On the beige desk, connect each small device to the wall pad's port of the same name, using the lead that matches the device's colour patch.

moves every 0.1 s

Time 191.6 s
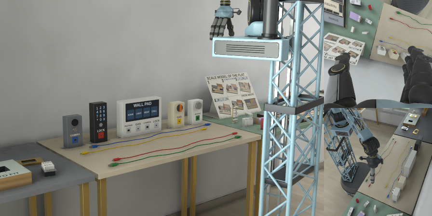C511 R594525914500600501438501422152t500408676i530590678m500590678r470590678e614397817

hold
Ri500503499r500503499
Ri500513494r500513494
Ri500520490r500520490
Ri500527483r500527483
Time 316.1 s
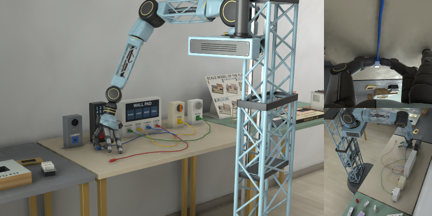C511 R426660785478593469568492427010t500480656i530618662m500514659r470610669e491495834

Rt500510496m500483491r500492505
R500499500t500517491i500492506m500473482r500493504
R500495500t500522487m500467475
R499489500501503501500i500492506r500497501
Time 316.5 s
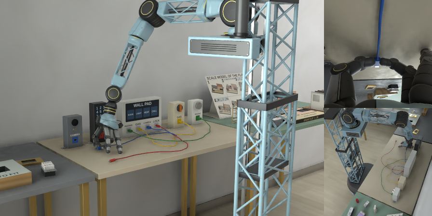C511 R427659785478593469568492427009t500481656i530616664m500514659r470601673e491494834

R499483499501506501500t500522486i500492505m500465474r500496502
R497478498501511501500t500520488i500492505m500468477r500496502
R496476498501516500500t500522486i500492505m500465473r500496502
R494482496501518500500i500492504r500497501
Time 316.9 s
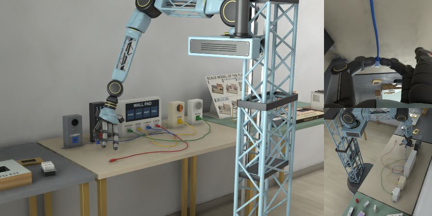C511 R425650784473593474556493417009t500482657i530605672m500514660r470596676e486481827

R492491495501519500500
R491497496501519500500i500496502
R492498496501518499500i500495502
R492498496501518499500
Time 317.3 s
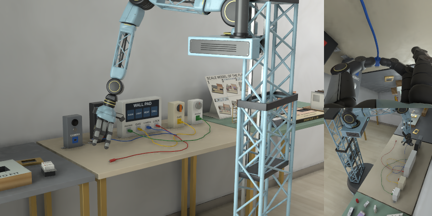C511 R421648783467593483531494405009t500482657i530598675m500514660r470594676e477474811

R492498495501519500500
R492498495501519500500
R492498495501519500500
R492498495501518500500
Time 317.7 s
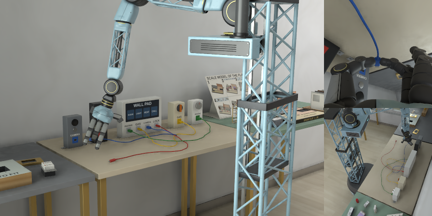C511 R418647781463593493503494400009t500482657i530595676m500514660r470594676e471471795

R492498495501518500500e489496460
R492498496501519500500e490497459
R492499496502519499500e491497458
R492498495502518499500e492498456
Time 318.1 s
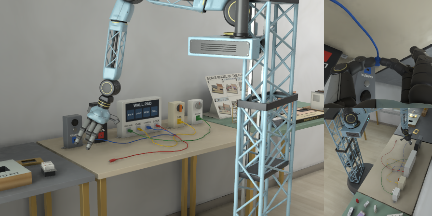C511 R414646779463593504475495403009t500482657i530594676m500514660r470594676e467470779

R492498495501518500500e493499453
R492498496501519500500e494501450
R491500497501519500500
R489506500501519500500
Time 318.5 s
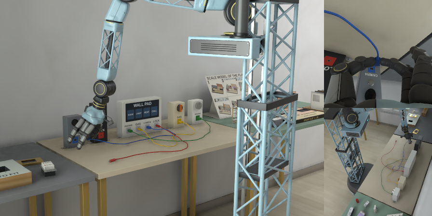C511 R410645777466593515449495414009t500482657i530594676m500514660r470594676e465470760

R488512505501518499500
R487515508501513499500
R489515509501508500500
R494510507501504500500
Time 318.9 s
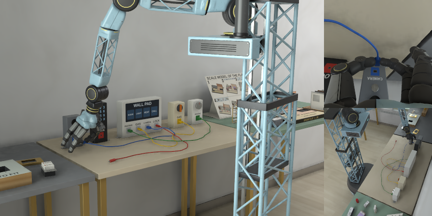C511 R405651780470593522433496426009t500482657i530594676m500514660r470594676e463480746

Rt500521487i500499500m500466475r500499500
Rt500519489m500469479
Rt500516491i500495502m500474483r500495502
Rt500513493i500494503m500478487r500494503
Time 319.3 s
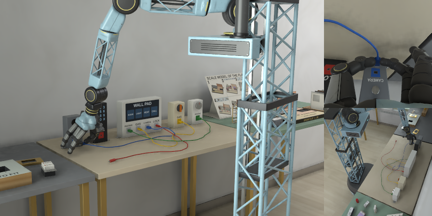C511 R404652781470593522432496427009t500482657i530593677m500514660r470593677e463481744

Rt500510495i500497502m500482490r500497502
R497499505501500501500i500501500r500501500
R490497513i500503498r500504498
R487497516501499501500
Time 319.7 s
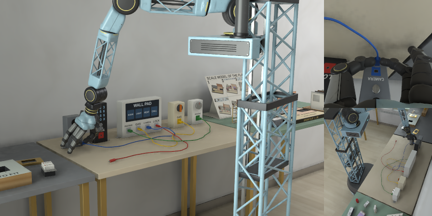C511 R402651783470592523432496427009t500481657i530591678m500514660r470591678e463482745

R490498514i500503499r500503499
R494500509
R495500505
R496500504
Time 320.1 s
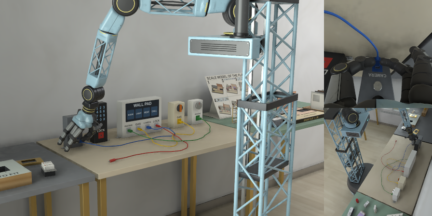C511 R399651787469592523433496426009t500481657i530594677m500514660r470594677e463483748

R495499506t500513493i500501499m500478487r500500499
R494499507t500515491m500475484
R496501506t500517490m500472481
Rt500519488m500469478r500501500
